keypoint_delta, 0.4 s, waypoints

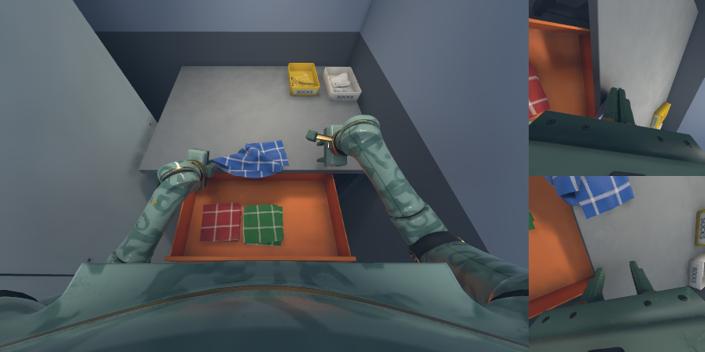R 192 478 370, -10 88 47, 0 -48 88, 45. L -194 502 341, 0 71 70, 17 -69 70, 2. Base. Head 0 60. Camera 1358, 0 87 50, 100 0 0

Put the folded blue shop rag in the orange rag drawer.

R436529437495485542495472524 L500500500501497503499503497 B500500500 E499500
